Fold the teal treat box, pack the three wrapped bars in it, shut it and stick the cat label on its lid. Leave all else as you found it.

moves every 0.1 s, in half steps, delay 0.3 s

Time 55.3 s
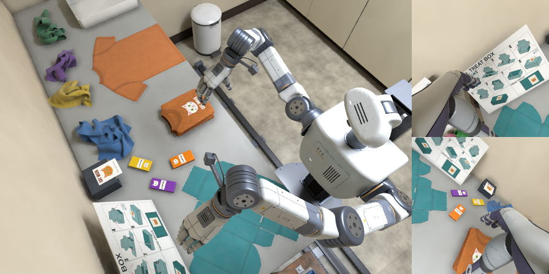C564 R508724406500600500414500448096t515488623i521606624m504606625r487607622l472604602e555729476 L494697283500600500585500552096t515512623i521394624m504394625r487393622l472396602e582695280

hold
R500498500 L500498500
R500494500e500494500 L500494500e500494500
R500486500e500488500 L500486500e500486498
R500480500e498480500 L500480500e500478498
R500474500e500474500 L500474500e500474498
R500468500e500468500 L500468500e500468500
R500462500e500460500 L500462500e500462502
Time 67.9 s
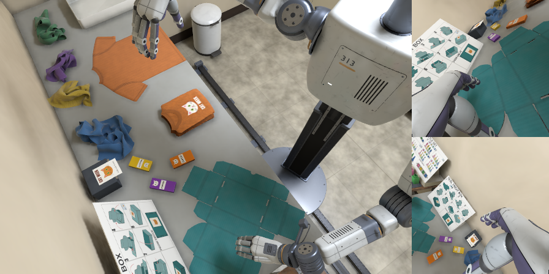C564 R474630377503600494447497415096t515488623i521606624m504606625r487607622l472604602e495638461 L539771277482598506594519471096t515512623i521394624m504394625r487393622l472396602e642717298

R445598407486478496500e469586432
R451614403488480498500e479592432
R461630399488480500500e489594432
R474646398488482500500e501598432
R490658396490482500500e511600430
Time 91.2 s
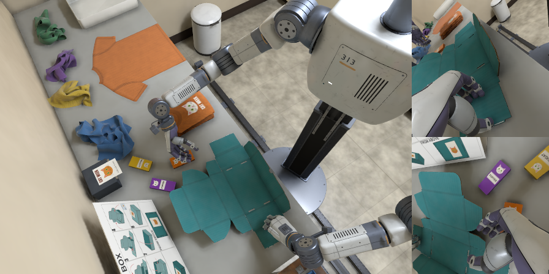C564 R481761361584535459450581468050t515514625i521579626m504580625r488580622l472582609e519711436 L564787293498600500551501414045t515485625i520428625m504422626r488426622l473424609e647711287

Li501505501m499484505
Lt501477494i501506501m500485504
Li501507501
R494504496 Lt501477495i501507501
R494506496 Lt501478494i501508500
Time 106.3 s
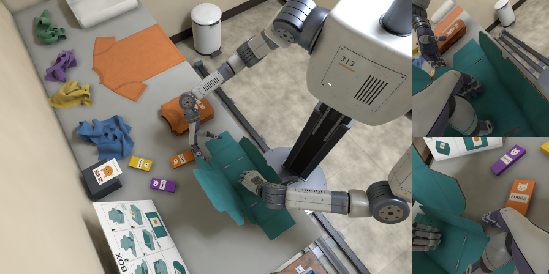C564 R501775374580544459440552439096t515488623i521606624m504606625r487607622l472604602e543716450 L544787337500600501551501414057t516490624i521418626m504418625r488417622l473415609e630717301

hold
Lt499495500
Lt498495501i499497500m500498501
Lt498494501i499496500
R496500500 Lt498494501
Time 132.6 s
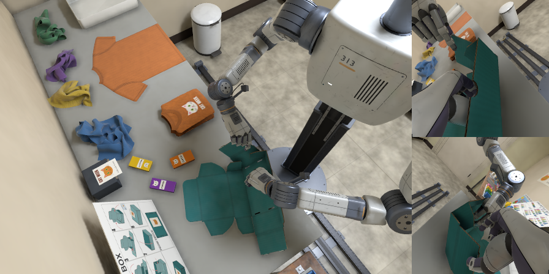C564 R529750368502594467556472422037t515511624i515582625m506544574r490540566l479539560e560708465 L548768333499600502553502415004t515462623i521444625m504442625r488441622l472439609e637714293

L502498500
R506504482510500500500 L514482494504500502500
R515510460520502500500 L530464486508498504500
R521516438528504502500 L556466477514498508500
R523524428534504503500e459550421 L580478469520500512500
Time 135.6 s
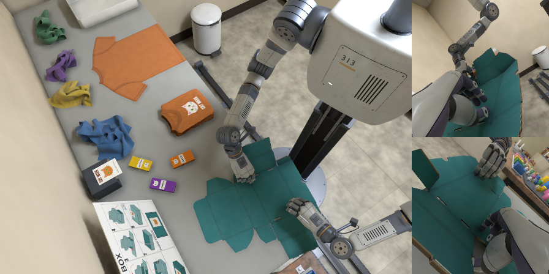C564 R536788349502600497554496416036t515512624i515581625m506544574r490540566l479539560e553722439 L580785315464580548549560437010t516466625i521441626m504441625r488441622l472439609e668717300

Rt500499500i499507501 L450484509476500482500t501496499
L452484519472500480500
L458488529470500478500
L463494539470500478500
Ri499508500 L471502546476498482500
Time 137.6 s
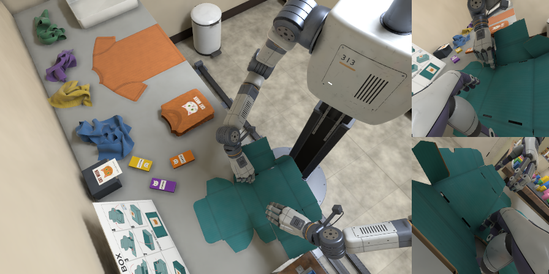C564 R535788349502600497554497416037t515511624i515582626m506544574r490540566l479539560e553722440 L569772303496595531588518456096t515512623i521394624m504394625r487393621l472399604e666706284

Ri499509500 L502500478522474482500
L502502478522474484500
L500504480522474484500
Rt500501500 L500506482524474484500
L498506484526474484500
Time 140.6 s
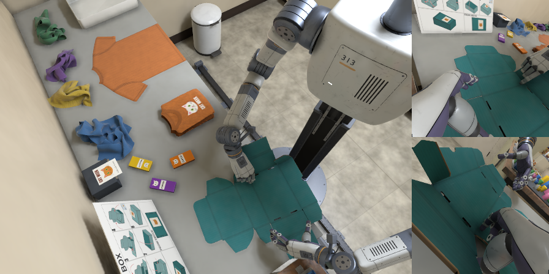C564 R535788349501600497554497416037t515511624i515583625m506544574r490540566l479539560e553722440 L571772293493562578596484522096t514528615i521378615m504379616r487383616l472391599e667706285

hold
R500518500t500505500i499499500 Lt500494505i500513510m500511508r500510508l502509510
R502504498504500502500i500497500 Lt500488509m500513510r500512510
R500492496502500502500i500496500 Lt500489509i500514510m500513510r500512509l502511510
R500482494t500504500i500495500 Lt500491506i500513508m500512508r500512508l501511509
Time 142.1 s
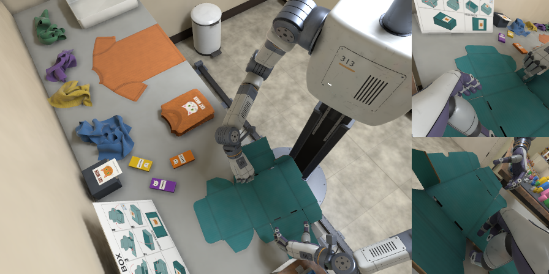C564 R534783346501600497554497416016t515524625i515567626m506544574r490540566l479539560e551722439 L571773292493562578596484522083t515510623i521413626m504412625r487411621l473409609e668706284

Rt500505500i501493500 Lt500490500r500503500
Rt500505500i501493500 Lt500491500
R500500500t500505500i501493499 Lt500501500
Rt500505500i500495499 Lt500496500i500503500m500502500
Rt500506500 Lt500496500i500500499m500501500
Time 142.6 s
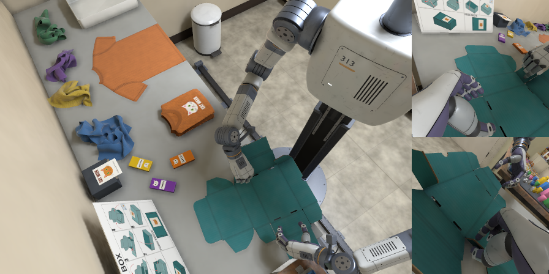C564 R534782346501600497554497416004t515531625i516556626m506544574r490540566l479539560e551722439 L571773292493562578596484522055t515492625i521422626m504422625r487421622l473420609e667706285

Rt500503499i500497499 Lt500496500i500499500
R496500502t500506497i501492497m500500498r500500498l500500499 Lt500495500m500499500
R486500504500498500500t501510496i502488495m500500497r500500497l500500497 Lt500497499i500502500m500500499
R472500508500496500500t501511496i502488495m500500497r500500497l501500497 Li500501500m500499500
R458502511500492500500i502489496m500500497r500500497e474496498 Lt500499500
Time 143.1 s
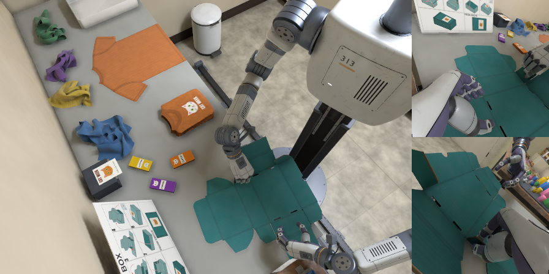C564 R534782346501600497554497416000t515535625i517552626m506544574r490540566l479539560e551722439 L571773292493562578596484522049t515487625i521423625m504423625r487422622l473420609e667706285

R450502515500490500500i502490496m500500497r500500497l501501498 Li500499500
R448500515500490500500m500500497r500500497l500500498
R448500515500490500500m500500497r500500497l500500498
R448500517500490500500m500500497r500500497l500500498
R448500517500490500500
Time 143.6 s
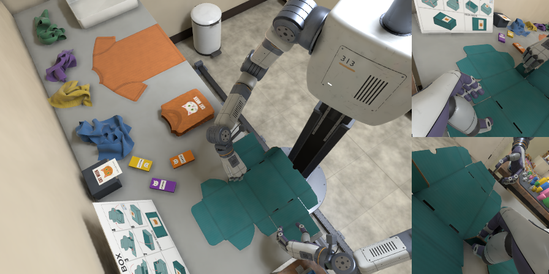C564 R525782349502600497559497419000t515536624i517550625m506544569r490540561l479540556e543721438 L571773292493562578596484522046t515484625i521423625m504422625r487422622l473420609e667706285

R448500515500490500500m500500497r500501498l500501498
R452500513500492500500
R462500511500494500500
R476500508500496500500m500501498r499501499l500501499
R490500504
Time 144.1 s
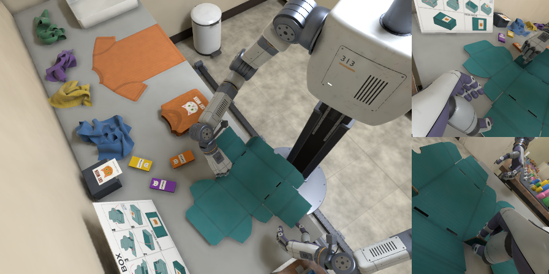C564 R510782353502600497566496425000t515537624i517550625m506544565r490540558l479540553e533718436 L571773292493562578596484522046t515484625i521423625m504422625r487422622l473420609e667706285

hold
R500500500r500502499
hold
hold
hold
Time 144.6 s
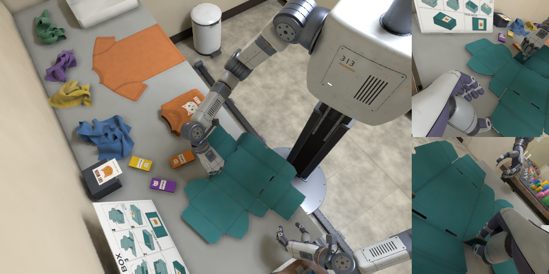C564 R506782355502600497568496427000t515537624i517550625m506545562r490541556l478542551e531718436 L571773292493562578596484522046t515484625i521423625m504422625r487422622l473420609e667706285

L502498502
R502500502 L502498504
hold
hold
Rt503509497
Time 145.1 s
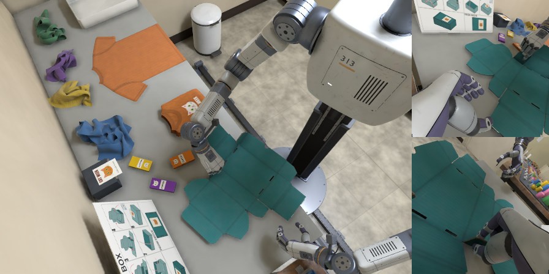C564 R506782355502600497568496427000t515537624i517550625m506545562r490543556l478542551e531718436 L571772293493562578596484522046t515484625i521423625m504422625r487422622l473420609e668706285

Rt503510497i501489496
Rt504520492i504479490m500500502r500500501 L510500512492508502500
Rt505530486i506469482 L522500532484520508500
Rt506532484i507469481m500500501 L529500544480526510500
Ri507469481m500500499 L531500546478528512500
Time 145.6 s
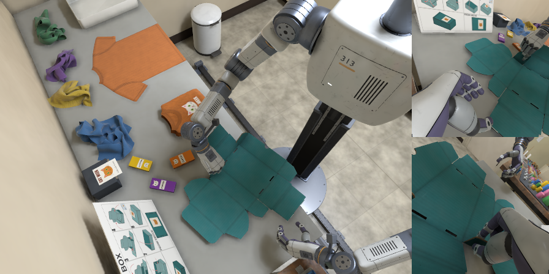C564 R506782355502600497568496427000t515537624i517550625m506545562r490543556l478542551e531718436 L571772293493562578596484521046t515484625i521423625m504422625r487422622l473420609e669706285

Rr500500499 L531498544478528512500
L531500546478528510500
L531500546478528510500
L531500546478530512500
L531500546478530512500
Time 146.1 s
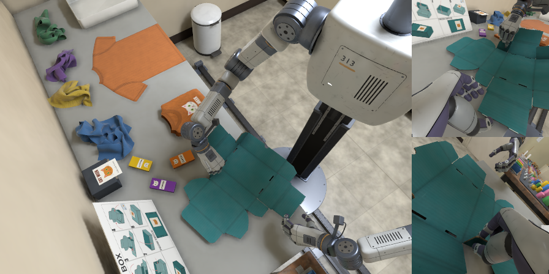C564 R506782355502600497568496427000t515537623i517549625m506545563r490543556l478542551e531718436 L580773304504577564600495499046t515484625i521423625m504422625r487422622l473420609e676704285

L531500546478528512500
L531500546478528510500
L531500546478528510500e516488496
L533500549478528510500
L533500547478528510500
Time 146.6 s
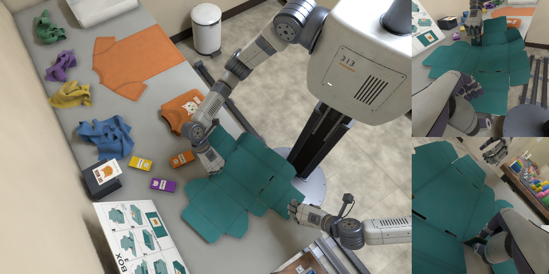C564 R506782355502600497568496427000t515537623i517549625m506545563r490543556l478542551e531718436 L588773316510589544596502473046t515484625i521423625m504422625r487422622l473420609e682702286

L533502547480528512500
L533502547478530512500
L533510547478528510500
L531520544480526510500
L522540532486520508500
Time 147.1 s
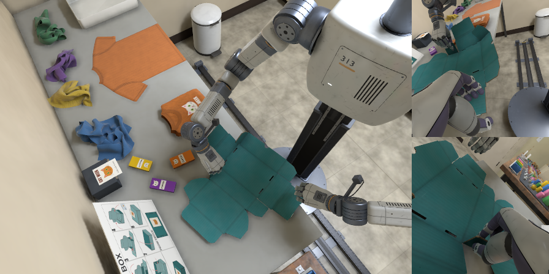C564 R506782355502600497568496427000t515537623i517549625m506545563r490543556l478542551e531718436 L597774328509597522585503448046t515484625i521423625m504422625r487422622l473420609e687700287

L508560514492512504500
L494556496
L484536482
L480516468500504500500
L485506456500510500500
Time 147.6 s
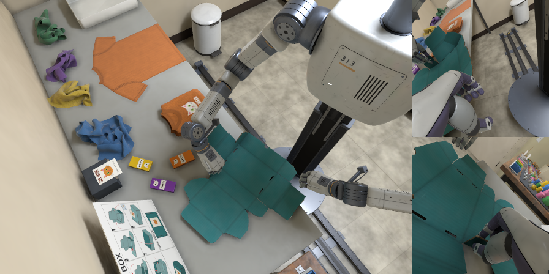C564 R506782355502600497568496427000t515537623i517549625m506545563r490543556l478542551e531718436 L603784335506600506574500433046t515484625i521423625m504422625r487422622l473420609e686704291

R502500500 L487502450500514500500
L487500450500516500500
R502502498 L485500450500516500500
R502502498 L483500452500516500500
R504500500 L483500456500514500500
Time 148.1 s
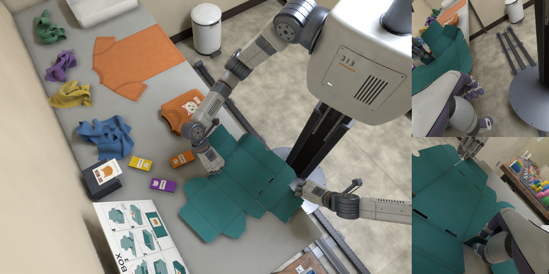C564 R506782355502600497568496427000t515537623i517549625m506545563r490543556l478542551e531718436 L598788325506600506569500427046t515484625i521423625m504422625r487422622l473420609e680702285

R504500500 L485500460500512500500
L487500466500510500500
L486500470500510498500
R502500500 L486500472500510498500
Rt503528487i506471483 L486500472500508500500
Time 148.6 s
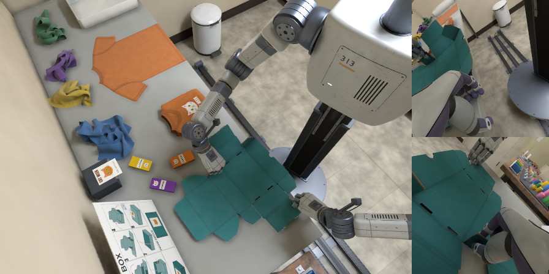C564 R507782355502600497568496427000t516537623i517549625m506545563r490543556l478542551e532718436 L594787313507600505558500419046t515484625i521423625m504422625r487422622l473420609e673702282

R502502500t501514495i503486494 L496490488504502506500
Rt500499500i500501500 L510480510510496512500
R502500500t500497500i500502500 L514478524516492516500
Rt500496500i500504500 L504478524520488520500
Rt499488500i498516500m500500502r500498502l500499502 L496480522522486522500
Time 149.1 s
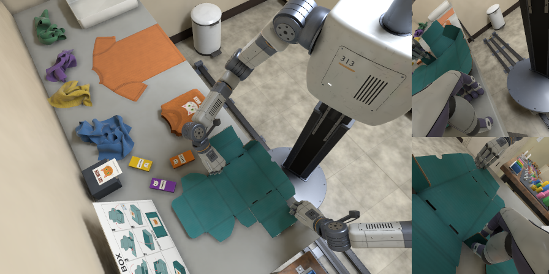C564 R507782355502600497568496427000t517537624i517550625m506545563r490543556l478542551e532718436 L592786308505600507554504416046t515484625i521423625m504422625r487422622l473420609e673701281

Rt499475500i498529500m500500504r500497504l500499503 L496482520520488520500
R502468496i499526500m500497506r500498506l501497504 L496482520520488520500
R508426494t500488500m500499507l501499505e496492514 L496480520522488522500
R534424487502508502500t499497500m500500506e514498518 L498480520522488522500
R568450477504520502500m500501504r500500502l500500503e542510517 L498482520520486520500
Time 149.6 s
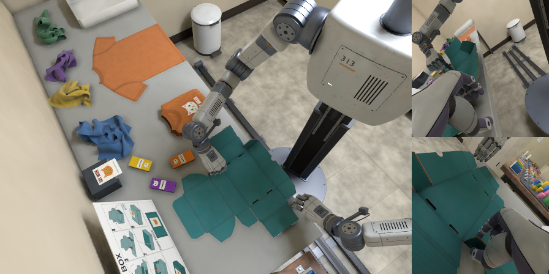C564 R508782354502600497568496427026t516518624i515573626m506544566r490540559l478540554e531718437 L591780314485596524559528425046t515484625i521423625m504422625r487422622l473420609e682702286

R590488475504524502500m500500503r500500502e564516515 L498488514514490514500
R596516483504522502500r500500502e576516513
R592540495502516500500r500500502l500500501
R586556507500510500500 L498500500
R560544509
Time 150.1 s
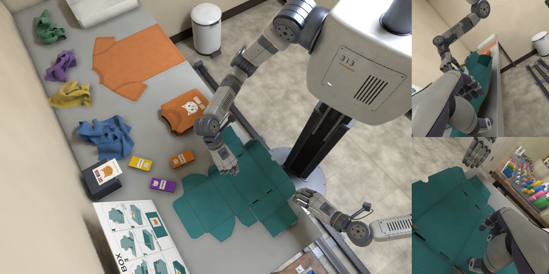C564 R523769350500600499558499418037t515511624i515582625m506543574r490540564l478539559e543720441 L590775319466587536560550437046t515484625i521423625m504422625r487422622l473420609e687704293

R524518504
hold
R498502500
hold
R500514500
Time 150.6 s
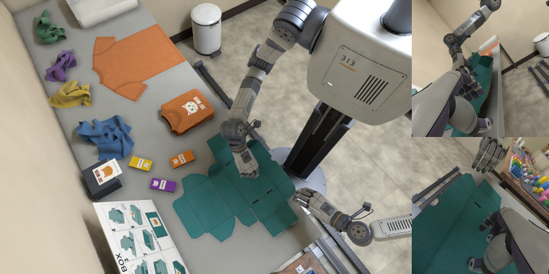C564 R538779351500600500552500415037t515511624i515582625m506543574r490540566l478539560e553720444 L590775319466587536560550437046t515484625i521423625m504422625r487422622l473420609e687704293

R500532500
R500538500
R498532500
R500530500
R502536500
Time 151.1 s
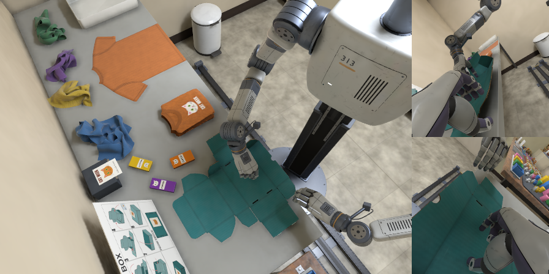C564 R538783351500600500553500415037t515511624i515582625m506543574r490540566l478539560e554721443 L590775319466587536560550437046t515484625i521423625m504422625r487422622l473420609e687704293

R502528500
R500528504t500503501i499503501e510506494
Ri499504501
Rt500505501i499505501
L496500498
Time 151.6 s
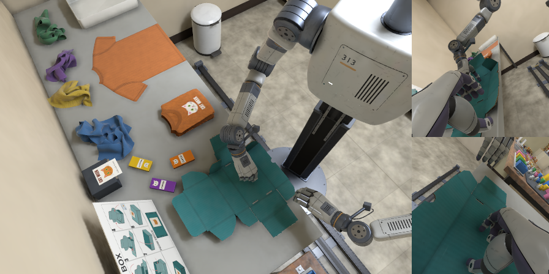C564 R538787350499600499553499415038t515508624i515579625m506543574r490540566l478539560e554721441 L590775320466587536560550437046t515484625i521423625m504422625r487422622l473420609e687704293

Rt500506501i499507501 L484520520506508506500
L465546549514516512500
Rt501507500i499508500 L457546561514516510500e436550529
L459524553508510504500
Rt500507500i498509500 L464494529500504500500
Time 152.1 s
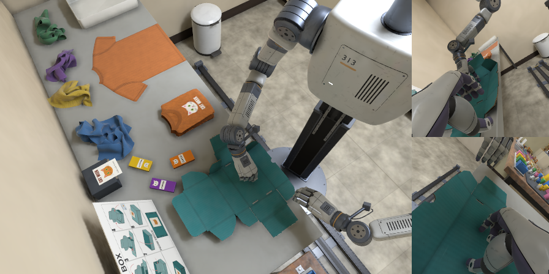C564 R538787350499600499553500415037t515509625i515579625m506543574r490540566l478539560e554722441 L588778323465584540555554436046t515484625i521423625m504422625r487422622l473420609e681710296

Rt500507500 L464470511496500498500
Ri498508500 L462458509492500494500
Ri499509500 L460458517488500490500
Rt501507500 L460470531482500484500
Rt501508500i499510500 L461482541474500480500
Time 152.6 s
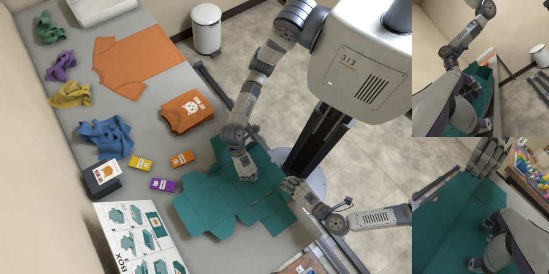C564 R538787351499600499553500415037t515510624i515580625m506543574r490540566l478539560e554722441 L578779333465582545550557434047t515485625i521423625m504422625r487422622l473420609e674713296

L467494550470500478500t500497499e445484459
L475508550472500478500t500495499
L479518548474500480500
Ri498510500 L481526544476498480500t501494500
Rt501508499i498511500 L483530534478498484500
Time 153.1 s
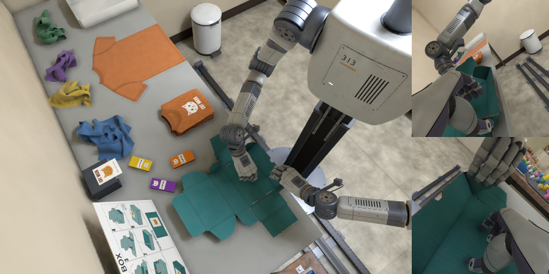C564 R538787351499600499553500415037t515510624i515581625m506543574r490540566l478539560e554722442 L570774343480595525557532424049t514487624i521423625m504422625r487422622l473420609e662710287

L486532528482498488500
Rt501508500 L490524516490500492500
R500528502502502500500i498511500 L496510504t501497500
L506488480508500504500t501498500
Rt501508500 L515464456520500514500t501499500
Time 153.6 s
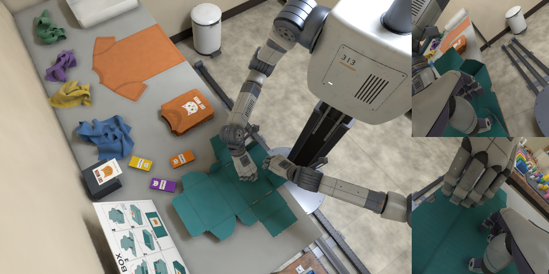C564 R538787351500600499553499415037t515511624i515581625m506543574r490540566l478539560e554722442 L567781353494600506561508421045t515482624i521423625m504422625r487422622l473420609e652715293

L523462440526500518500t501501500
R502530498 L529474436528498520500t501502500
L537482451526492520500t500503500
Rt502507501 L542484469524484518500
L534490483516486512500
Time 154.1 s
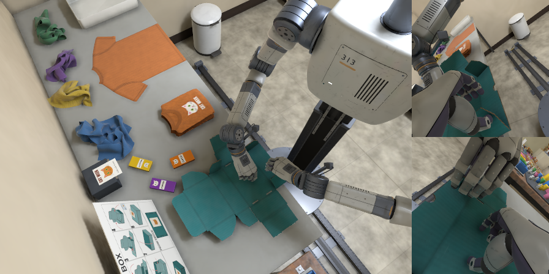C564 R538787351500600499553499415036t514512624i515582625m506543574r490540566l478539560e554721442 L571775346485597519559524423043t516481624i521423625m504422625r487422622l473420609e663708285

hold
hold
Rt502507500i499508500 L494502496
R500530502t501507499i501497500m500500499
Rt501513499i501487499m500500497r500501498l501500498
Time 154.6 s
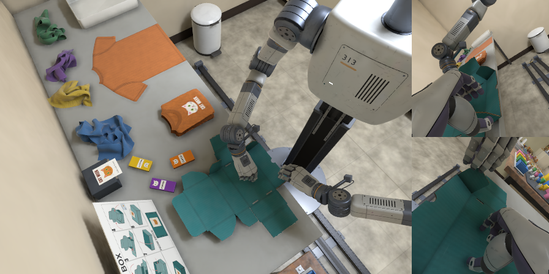C564 R538787351499600499553500415038t515511625i515583626m506543574r490540566l478539560e554722442 L578772341472591530561541432046t516483624i521423625m504422625r487422622l473420609e675706287

Rt501521497i502478497r500500497
Rt501523497i502478497m500500497r500500497l501501497 L496502494
Rt501521498i502483498m500500497r500500497
Rt500511499i500497500m500500497r500500497l501500498
Rt500503501i499508502m500500497r500500497l500500498
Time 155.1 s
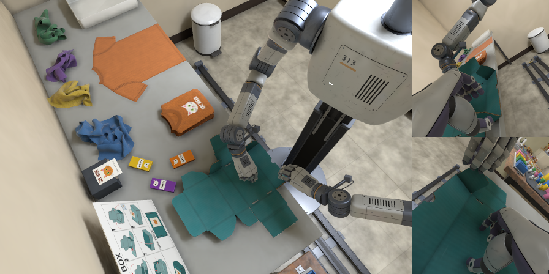C564 R538787350499600499552500415033t515512624i515576625m506543572r490540563l479539558e554722441 L578772340472591530561541432046t516483624i521423625m504422625r487422622l473420609e675706287

Rt500498501i499510502m500500497r500500497l500500498
Rt500495501i499513502m500500497r500501498l500500498 L502500502504498502500
Rt500494501m500501499r499502499l500501499 L514500518512492510500
Rt500494501i499514502m500501501r499501501l500500501 L521502534518484516500
Rt499494501m500500503r500500503l500500502 L515510540518478518500
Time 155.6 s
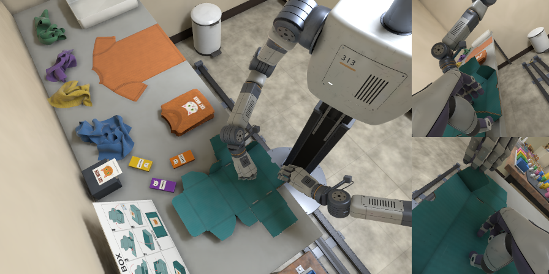C564 R538788351499600500552501415019t515521623i517565623m506543567r490540559l479540554e554722441 L578772340472591530561541432046t516483624i521423625m504422625r487422622l473420609e676706287

Ri498514502m500500504r500499503l500499503 L503520540512474514500
Rt499494501r500500503 L483532536506468508500
Rt500493501i499513502m500500503r500500502l501500502 L468540528502468502500
Rr500500502 L460540515500476500500
L458532499500486500500e473524534
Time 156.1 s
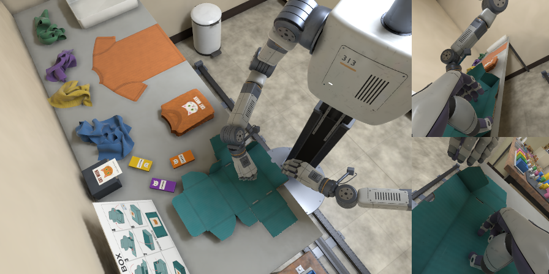C564 R538788350499600500552500415022t515519623i516568623m506544569r490541561l478540556e554722441 L581774350455582534566557450046t516483624i521423625m504422625r487422622l473420609e687713307

Rm500500501l500500501 L460516487500498500500
Rm500500501r500500501 L460496479500508500500
Ri499513502 L466476479500518500500t499500500
Rm500500501 L468466480500522500500
L468466478500522498500
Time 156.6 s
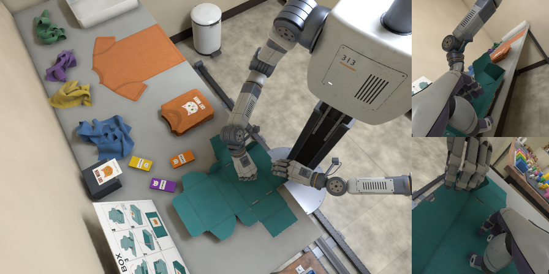C564 R538788350499600500552500415022t516519623i516568623m506544572r490541564l479540558e554722441 L571781351450582528571558460046t516484624i521423625m504422625r487422622l473420609e680718313

L466472477500518498500t497500500
L466480477500512500500e461490463
L470486482t497499500e470494476
L480494488
hold
